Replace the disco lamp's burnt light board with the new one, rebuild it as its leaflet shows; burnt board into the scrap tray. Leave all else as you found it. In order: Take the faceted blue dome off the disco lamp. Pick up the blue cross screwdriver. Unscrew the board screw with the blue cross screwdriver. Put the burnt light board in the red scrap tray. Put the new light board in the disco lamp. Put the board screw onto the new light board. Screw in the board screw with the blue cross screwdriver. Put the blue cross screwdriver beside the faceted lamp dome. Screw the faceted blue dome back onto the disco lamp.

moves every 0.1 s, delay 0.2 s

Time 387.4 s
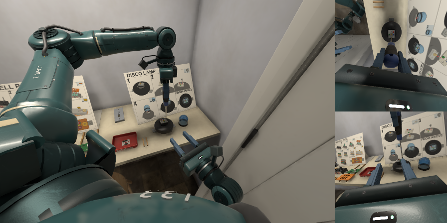C540 R512589314446500584584500554050e566617203 L500567355500600500502500600033e429517329 E533540

L500503501500559500500e500504501
L499503501500558499500
L499503501500558499500
L500503501500558500500e500504501
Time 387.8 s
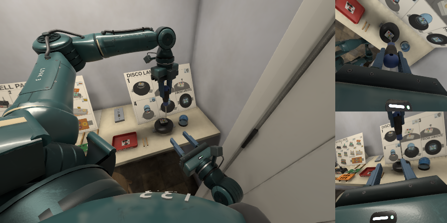C540 R512589314446500584584500554050e566617203 L500567355500600500578500563033e430519329 E533540

L500503501500558500500
L500503501500558500500
L500503501500558500500e500503501
L500503501500554500500
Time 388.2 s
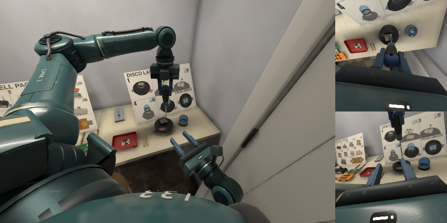C540 R512588314446500584584500554050e566617203 L500567356500600500598500482033e430520330 E533540

L500503501500534500500
hold
hold
L500503500500501500500
